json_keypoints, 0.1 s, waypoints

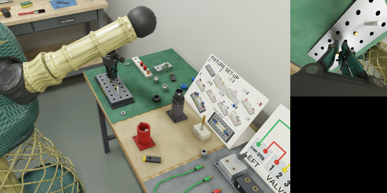R 623 -114 934, -1 0 -100, -99 -12 1, 11. Camera -216 -1115 1894, 57 50 -66, 66 -75 0
{"arm": {"points": [623.8, -113.3, 1054.1, 637.9, -112.0, 934.0, 607.3, -115.8, 934.3]}}

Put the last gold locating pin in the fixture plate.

{"arm": {"points": [622.8, -111.8, 1047.0, 631.4, -111.1, 926.9, 611.6, -113.6, 927.1]}}
